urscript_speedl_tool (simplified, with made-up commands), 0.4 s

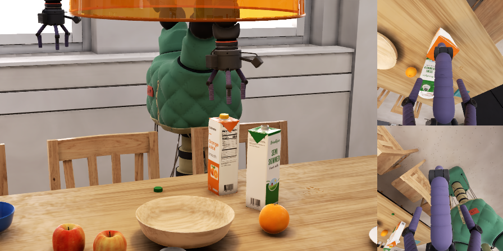R -507 278 2398, 0 100 0, -36 0 93, 102. L 116 351 1778, 4 100 -4, 0 4 100, 91. Camera 1372, 0 23 97, 100 -1 0

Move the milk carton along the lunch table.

right: speedl(in_tool([0.000, -0.001, 0.000, 0.00, 0.00, 0.00]), a=5)
right: rq_move(0)
left: speedl(in_tool([-0.105, -0.156, 0.062, 0.79, -0.44, -1.37]), a=5)
left: rq_move(2)
